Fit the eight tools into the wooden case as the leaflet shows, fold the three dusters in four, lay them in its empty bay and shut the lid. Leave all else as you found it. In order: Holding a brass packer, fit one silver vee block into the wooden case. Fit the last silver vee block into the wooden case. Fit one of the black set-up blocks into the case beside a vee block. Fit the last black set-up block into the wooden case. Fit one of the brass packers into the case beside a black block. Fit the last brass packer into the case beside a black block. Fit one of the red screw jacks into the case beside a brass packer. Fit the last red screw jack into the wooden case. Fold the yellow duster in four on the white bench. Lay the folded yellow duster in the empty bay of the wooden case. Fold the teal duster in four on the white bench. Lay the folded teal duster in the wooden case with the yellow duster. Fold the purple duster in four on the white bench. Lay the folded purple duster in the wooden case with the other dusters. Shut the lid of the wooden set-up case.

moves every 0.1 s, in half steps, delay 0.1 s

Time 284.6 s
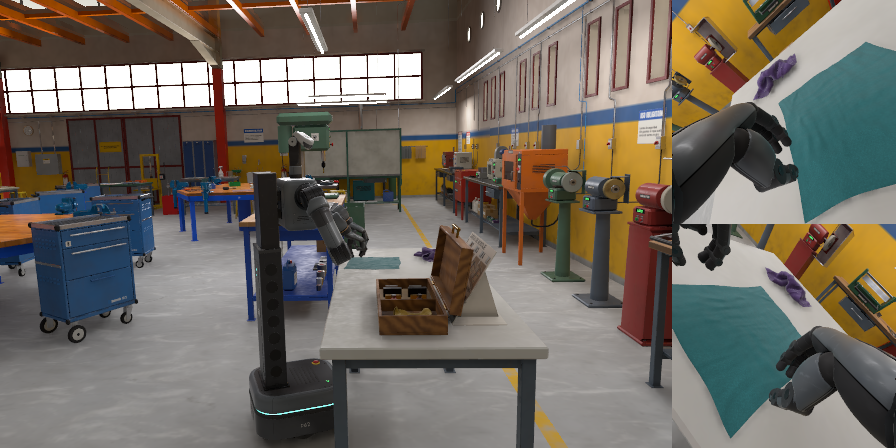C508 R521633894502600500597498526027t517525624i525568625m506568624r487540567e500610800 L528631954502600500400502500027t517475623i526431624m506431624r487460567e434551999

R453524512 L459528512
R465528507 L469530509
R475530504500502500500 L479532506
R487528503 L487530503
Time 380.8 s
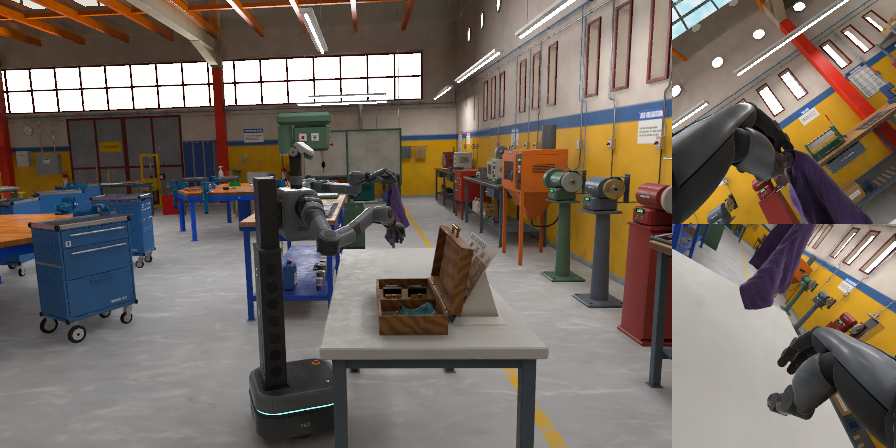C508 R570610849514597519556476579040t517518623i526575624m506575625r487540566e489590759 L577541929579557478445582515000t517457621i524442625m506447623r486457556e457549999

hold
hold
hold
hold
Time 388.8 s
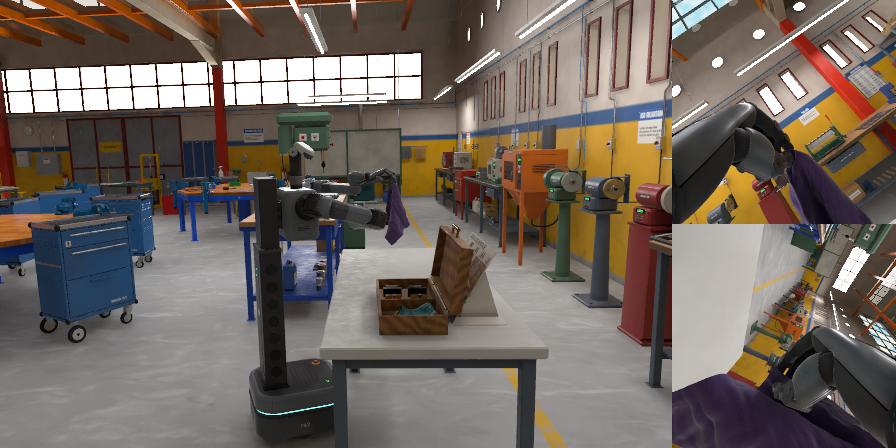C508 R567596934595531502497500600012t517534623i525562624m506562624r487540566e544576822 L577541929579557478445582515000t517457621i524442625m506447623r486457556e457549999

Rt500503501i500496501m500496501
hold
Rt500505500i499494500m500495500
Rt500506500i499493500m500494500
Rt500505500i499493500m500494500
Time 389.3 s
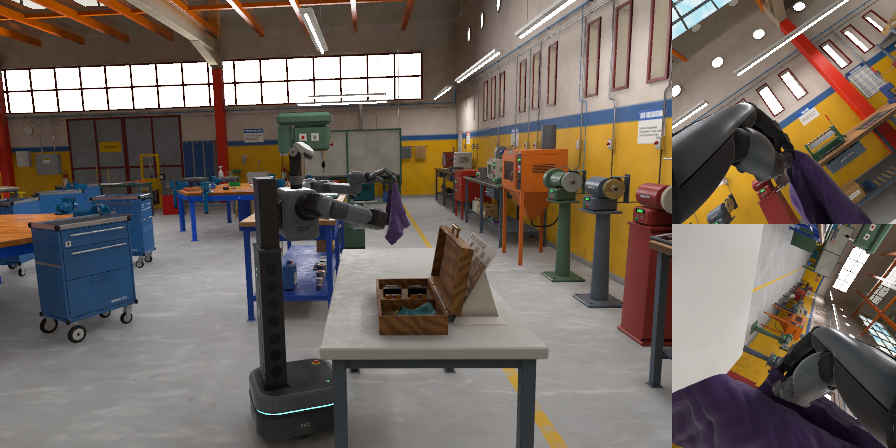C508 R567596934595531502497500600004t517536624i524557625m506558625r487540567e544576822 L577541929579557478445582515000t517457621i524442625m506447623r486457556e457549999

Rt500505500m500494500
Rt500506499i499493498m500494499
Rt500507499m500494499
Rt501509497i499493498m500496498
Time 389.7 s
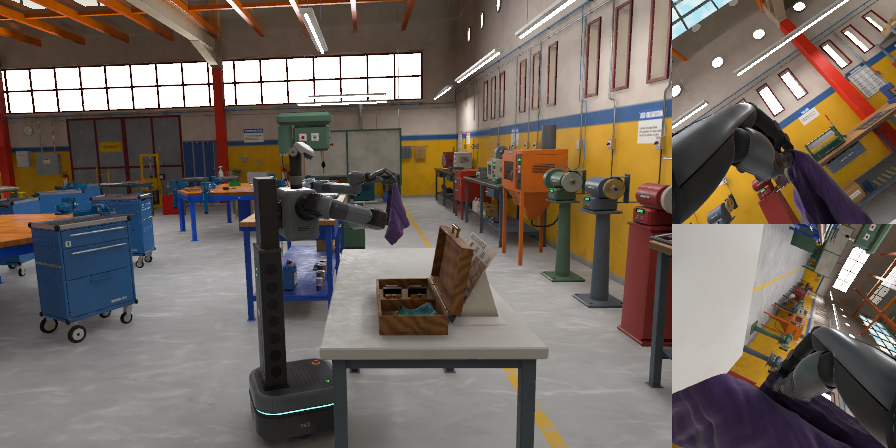C508 R567596934595531502497500600000t517539625i524553626m506552625r487540567e544576822 L577541929579557478445582515000t517457621i524442625m506447623r486457556e457549999

Rt502519493i499488496m500492495r500500497
Rt504528487i499483493m500487492
Rt504530487i499483493r500500497
Rr500500497
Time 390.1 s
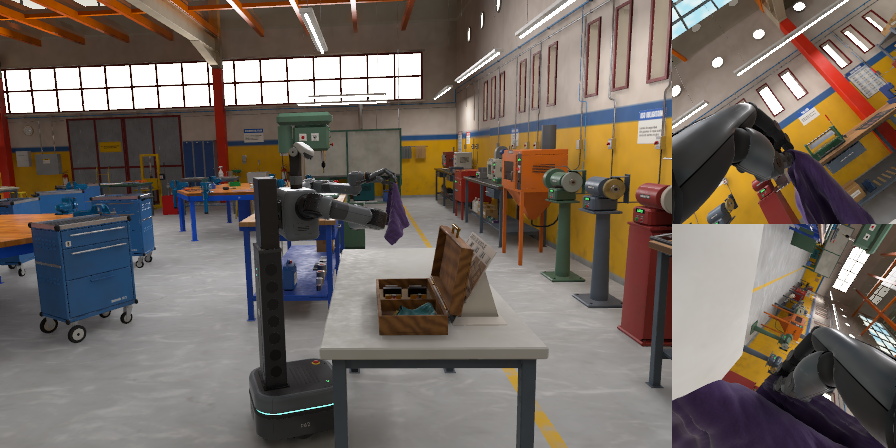C508 R567596934595531502497500600000t517540624i524551625m506549624r487540564e544576822 L577541929579557478445582515000t517457622i524442625m506447623r486457556e457549999

Rr500500497
Rr500500497
Rr500500497
hold
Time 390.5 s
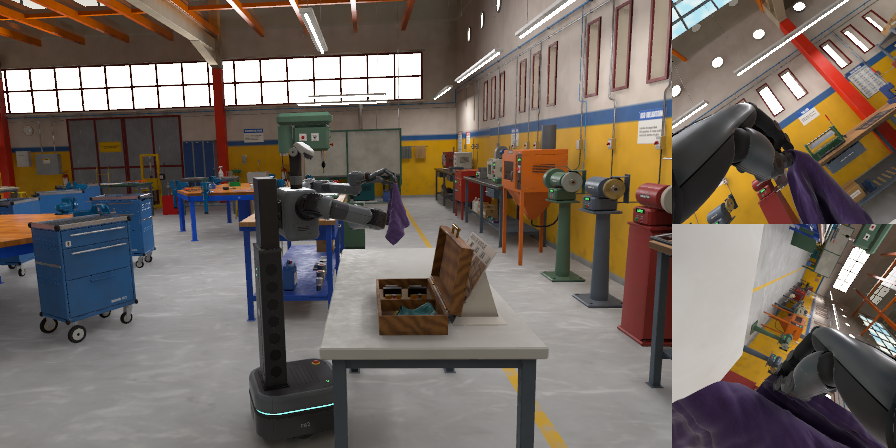C508 R567596934595531502497500600000t517540624i524551625m506549624r487540560e544576822 L577541929579557478445582515000t517457621i524442625m506447623r486457556e457549999

Rr500501497
R497498500
R494496499
R488492502r500501499
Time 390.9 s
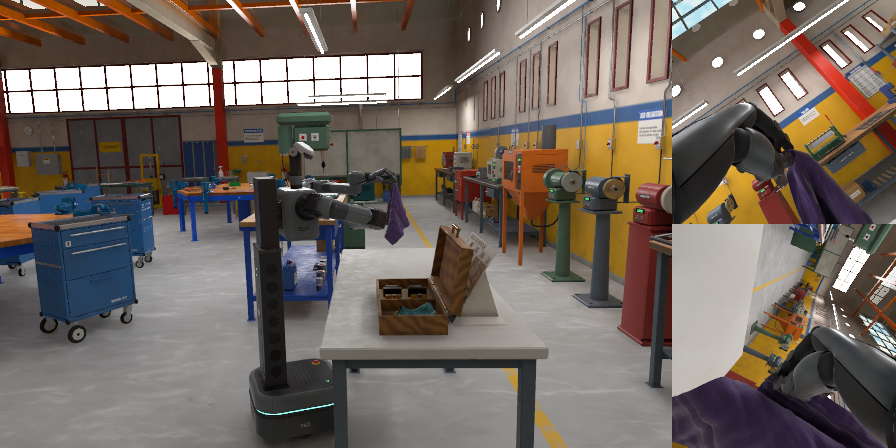C508 R567595934595531502497500600000t517540624i524551625m506549624r487541557e544576822 L577541929579557478445582515000t517457621i524442625m506447623r486457556e457549999

R481488502e502490509
R476486502r500501499
R474486500
R474486500
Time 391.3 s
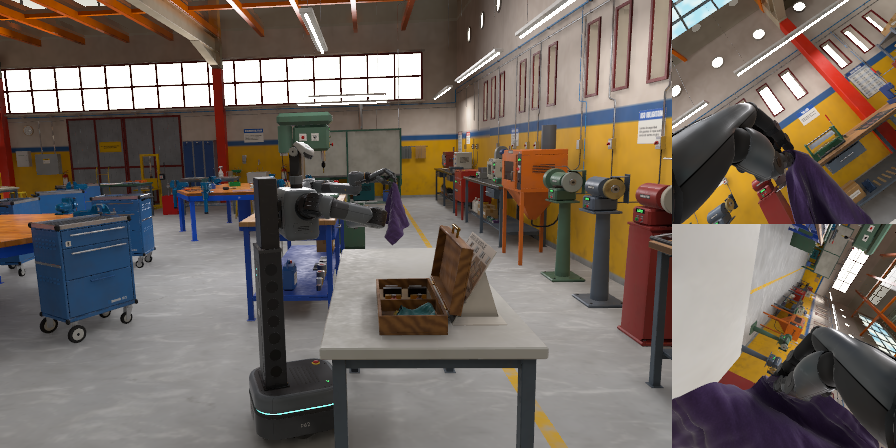C508 R563593934595531503497500600000t517540624i524551625m506549624r486542557e544574823 L577541929579557478445582515000t517457621i524442625m506447623r486457556e457548999

R476484502
R478486502
R483490501
R490494500
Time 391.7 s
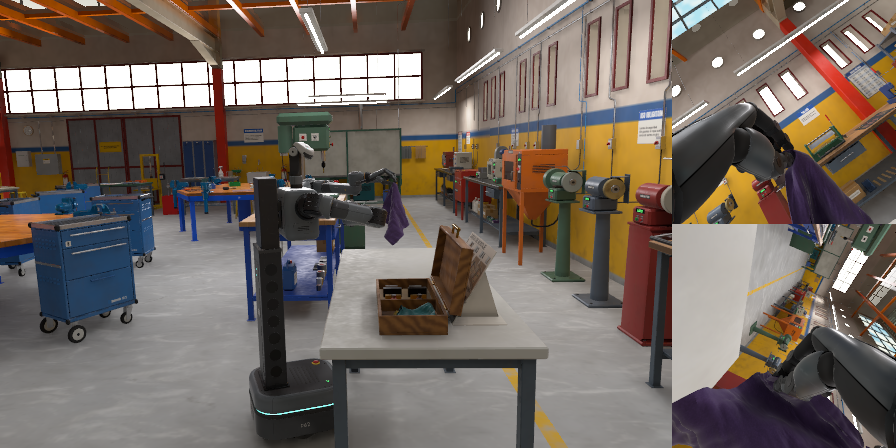C508 R558590934595531503497500600000t517540624i524551625m506549624r486542556e544574825 L577541929579557478445582515000t517457621i524442625m506447623r486457556e457548999

R497496500
hold
hold
hold
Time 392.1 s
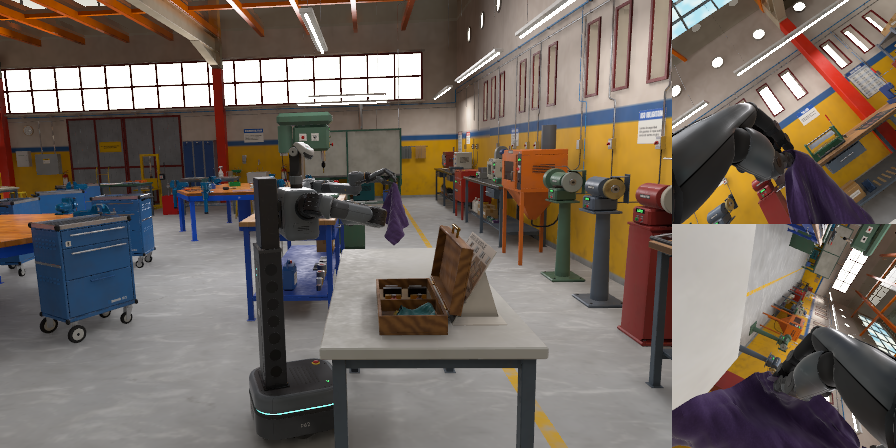C508 R557589934595531502497500600000t517540624i524551625m506549624r486542556e544574826 L577541929579557478445582515000t517457621i524442625m506447623r486457556e457548999

hold
hold
hold
hold
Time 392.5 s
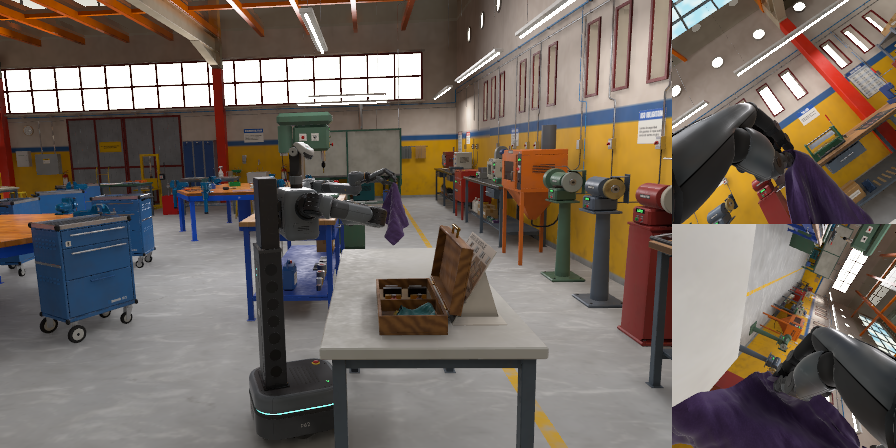C508 R557589934595531502497500600000t517540624i524551625m506549624r486542556e544574826 L577541929579557478445582515000t517457621i524442625m506447623r486457556e457548999

hold
hold
hold
hold
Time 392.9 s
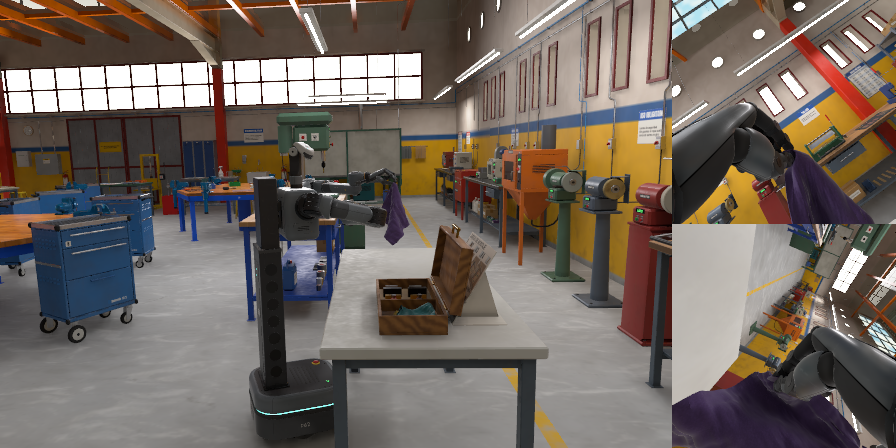C508 R557589934595531502497500600000t517540624i524551625m506549624r486542556e544574826 L577541929579557478445582515000t517457621i524442625m506447623r486457556e457548999

hold
hold
hold
hold
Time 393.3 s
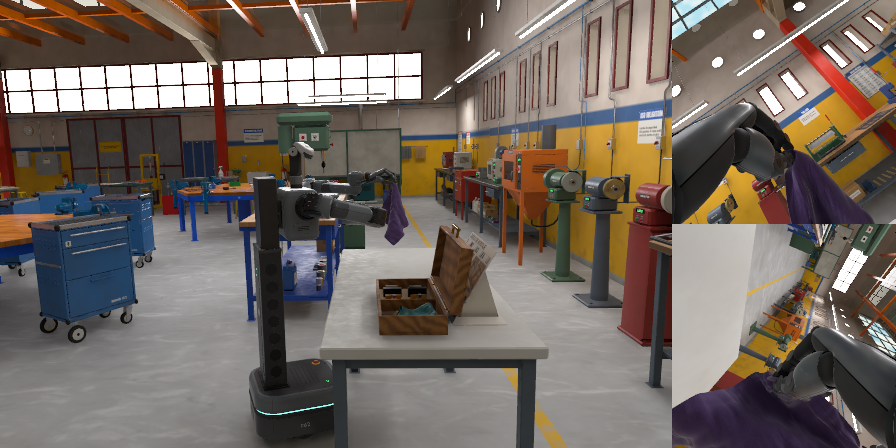C508 R557589934595531502497500600000t517540624i524551625m506549624r486542556e544574826 L577541929579557478445582515000t517457621i524442625m506447623r486457556e457548999

hold
hold
hold
hold
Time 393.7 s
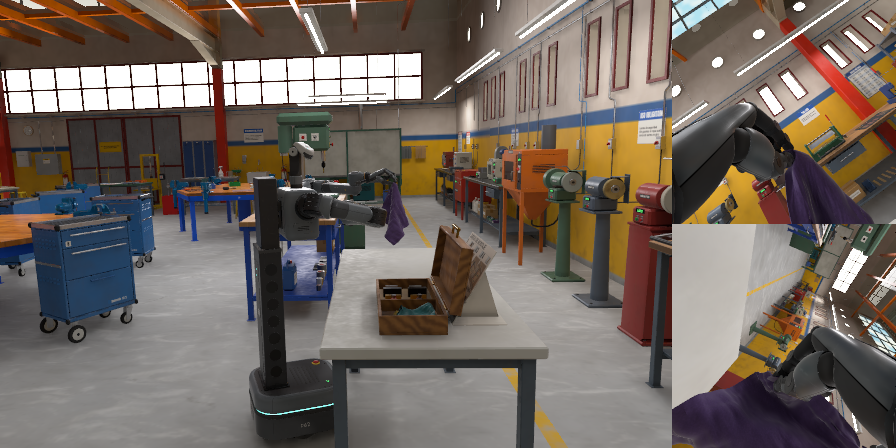C508 R557589934595531502497500600000t517540624i524551625m506549624r486542556e544574826 L577541929579557478445582515000t517457621i524442625m506447623r486457556e457548999

hold
hold
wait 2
R499498496501502502500 L501502502501500502500
R498496488501502504500 L502506503
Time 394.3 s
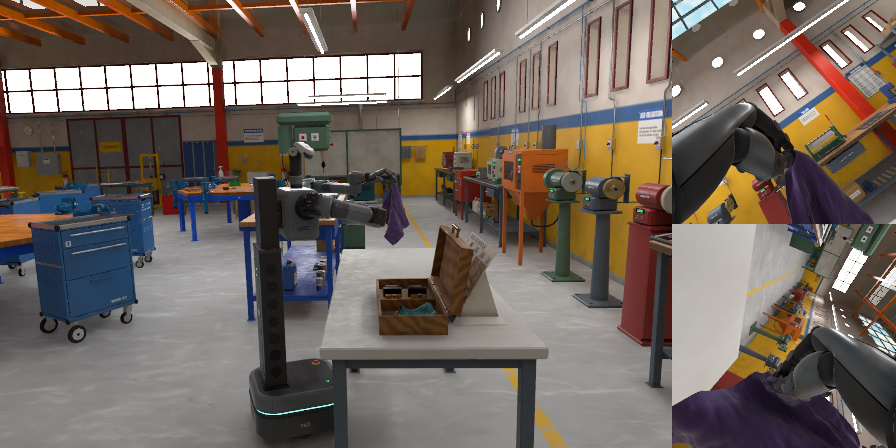C508 R557589934595531502497500600000t517540624i524551625m506549624r486542556e544574826 L577541929579557478445582515000t517457621i524442625m506447623r486457556e457548999

R498494478501502507500 L505508506501500504500
R498492471503504510500 L506514511501498504500
R497488461504506512500 L508518514502498506500
R497488454504506515500e499496460 L512524518502498509500
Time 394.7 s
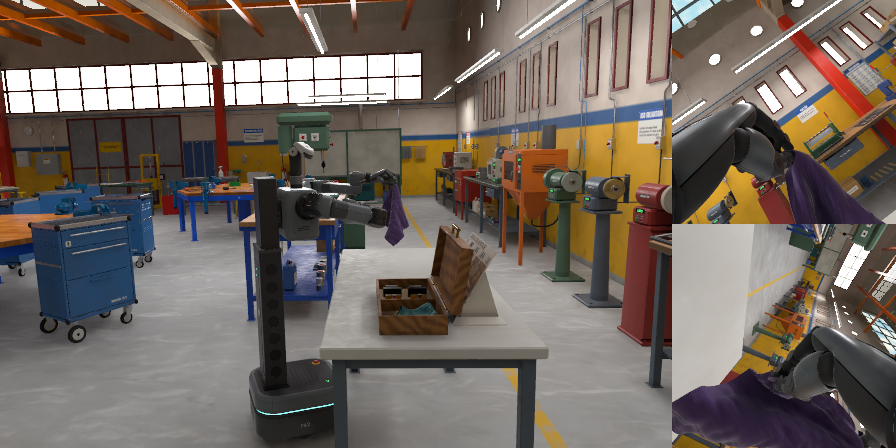C508 R557588930593536501500499600000t517540624i524551625m506549624r486542556e544574823 L578543931578559479443580516000t517457622i524442625m506447623r486457556e457548999

R499486450504506517500e498492456 L513522520502498509500
R499484447505506519500e494496454 L513524520503498510500
R499484447505508519500e494492451 L512524518503498510500
R503484449507508518500e491492453 L511526520503498510500
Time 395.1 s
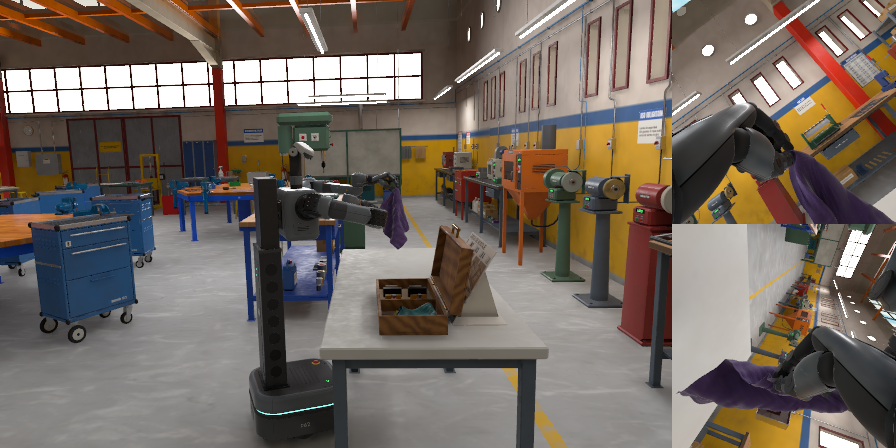C508 R556585918587549498505495600000t517540624i524551625m506549624r486542556e543573810 L581549935573566481436575516000t517457622i524442625m506447623r486457556e457546999

R511484453507508518500 L512528518502498509500
R519484459507508518500 L514526517502498509500
R527484463507508518500 L514528514503498510500
R535484464508506517500 L514526514503498510500
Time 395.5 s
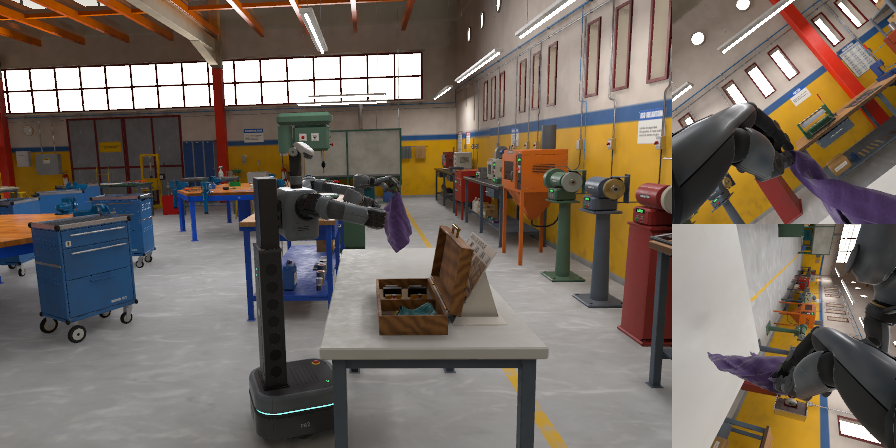C508 R558583910581559496511492599000t517540624i524551625m506548624r486542556e541572803 L583554939569570483432571516000t517457622i524442625m506447623r486457556e458546999

R541484468510506515500 L513528513503498510500
R543484468511508517500 L514528512503498510500
R545484469509508518500 L514528512503498510500
R546482471508506517500 L513526513502498509500
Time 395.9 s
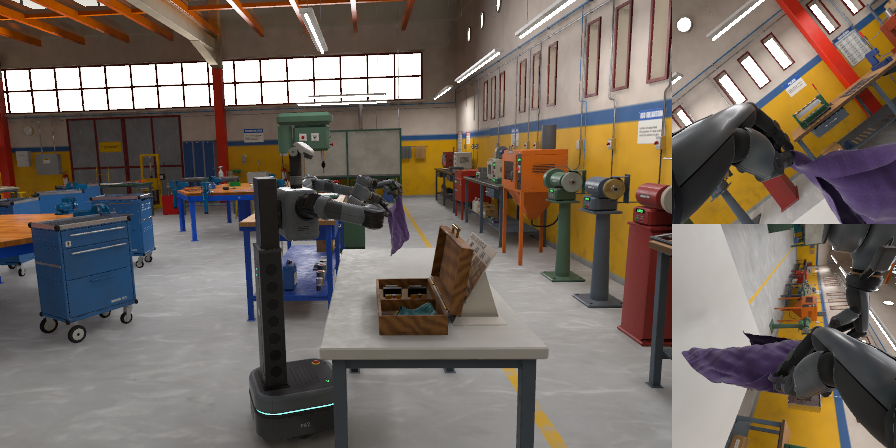C508 R568580901571570497518486597000t517540624i524551625m506548624r486542556e537569792 L586561942563576486425564517000t517457622i524442625m506447623r486457556e461544999

R545482469510506515500 L513528513502498509500
R545484469511508517500 L514528514502498512500
R545484469510508515500 L514526512502498512500
R542486469510506515500e488480479 L513524513502498509500
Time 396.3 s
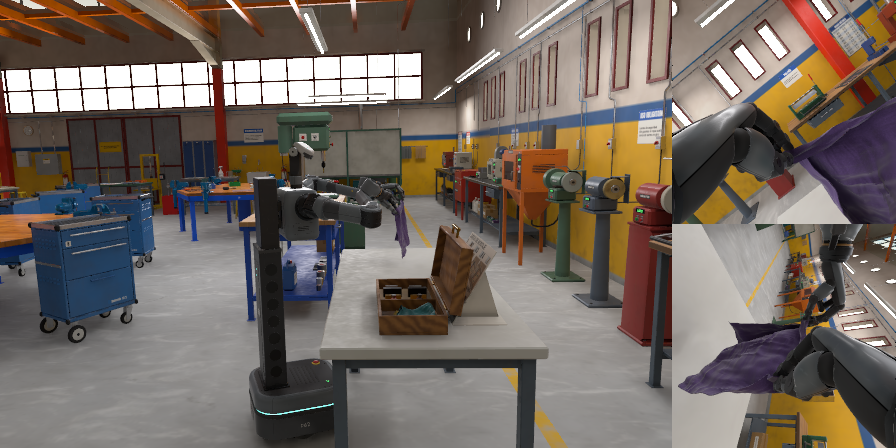C508 R576577896563578498524482595000t517540624i524551625m506548624r486542556e535567787 L589567944558581487421559517000t517457622i524442625m506447623r486457556e463543998

R537488473508506514500 L511522514503498508500
R530490476506506511500m500488493 L510518515502498506500t502480491
R521492481503506508500 L507514515502496506500
R514496486 L504508515
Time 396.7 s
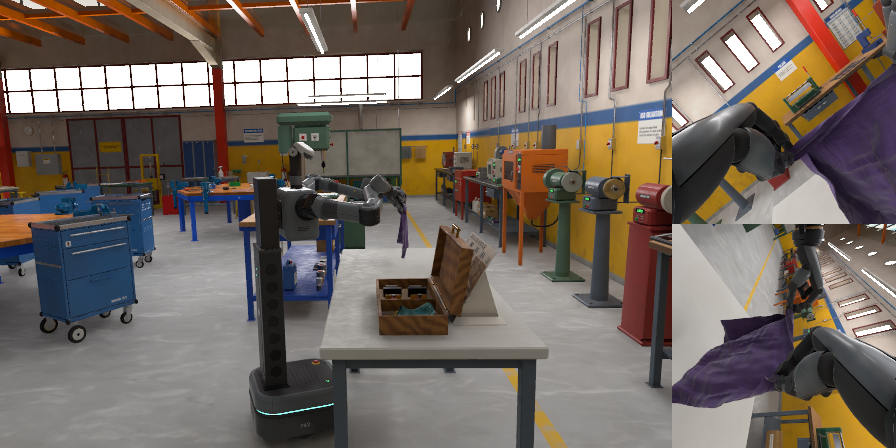C508 R583574891555584501529480593000t516541624i524551625m506552625r486542556e533564784 L591572945553584488418554518000t519457622i525441625m506448623r486457556e465542997

L503504513
R504500492500502500500
hold
hold
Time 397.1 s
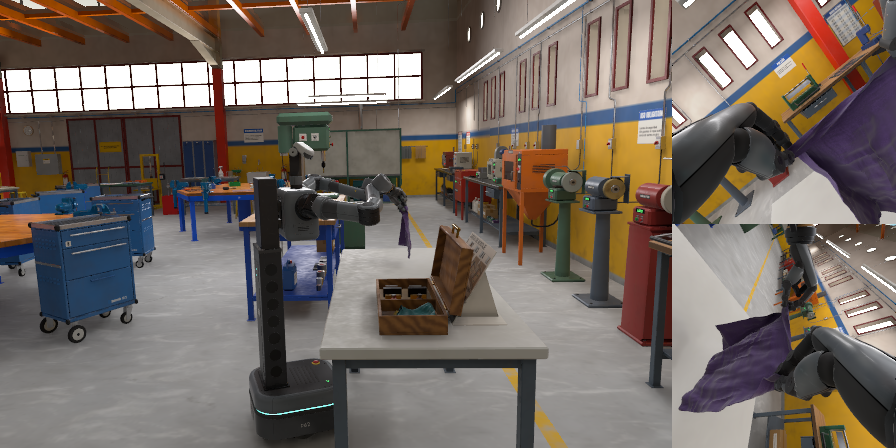C508 R585574890553585502530479593000t516541624i524551625m506553625r486542556e532564783 L592573945552585488417553517000t520456621i525440625m506449623r486457556e466542997

hold
hold
hold
hold
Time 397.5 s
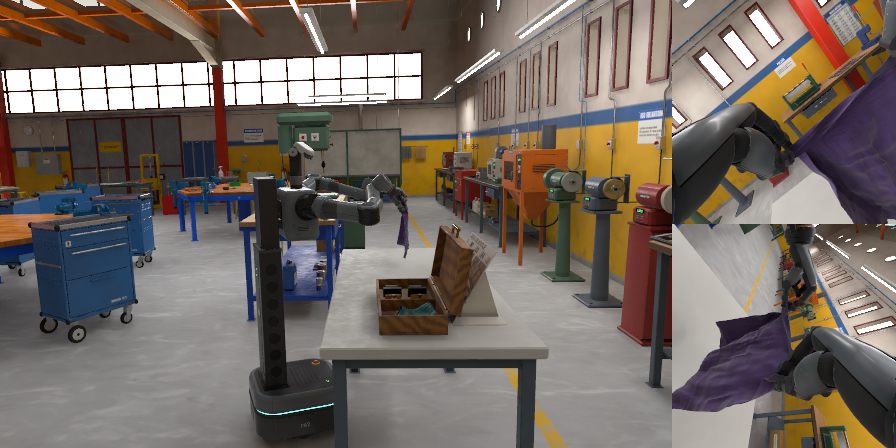C508 R585574890553585502530479593000t516541624i524551625m506553625r486542556e532564783 L592573945552585488417553517000t520456621i525440625m506449623r486457556e466542997

hold
hold
hold
hold
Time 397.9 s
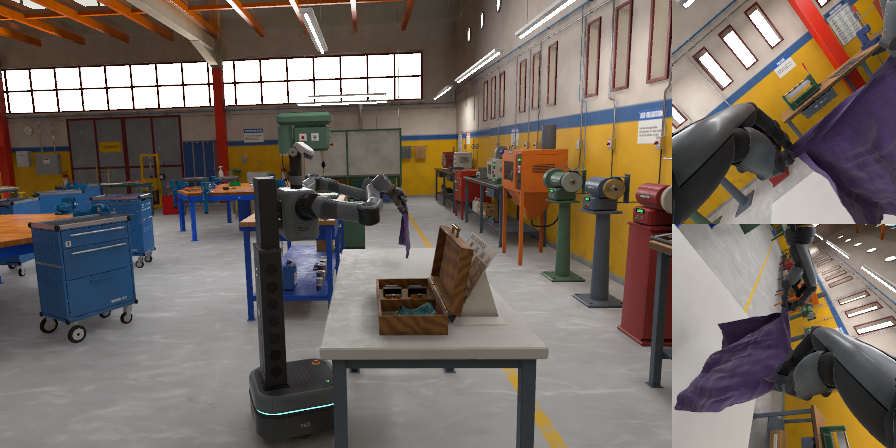C508 R585574890553585502530479593000t516541624i524551625m506553625r486542556e532564783 L592573945552585488417553517000t520456621i525440625m506449623r486457556e466542997

hold
hold
hold
hold
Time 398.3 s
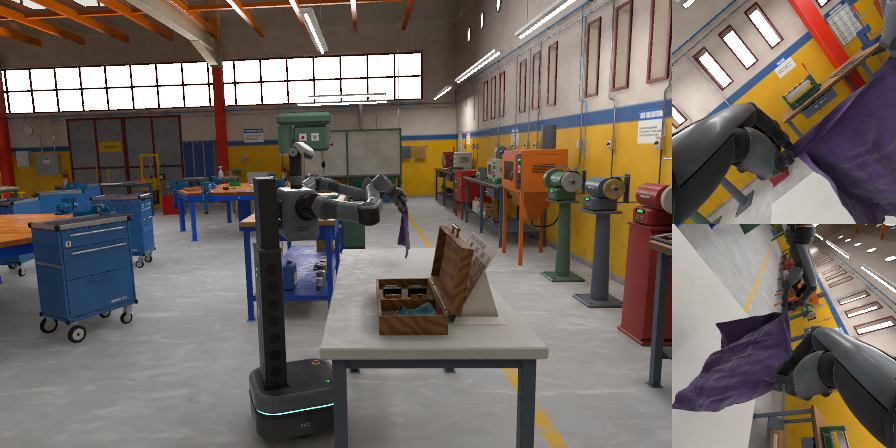C508 R585574890553585502530479593000t516541624i524551625m506553626r486542556e532564783 L592573945552585488417553517000t520456621i525440625m506449623r486457556e466542997

hold
hold
hold
hold
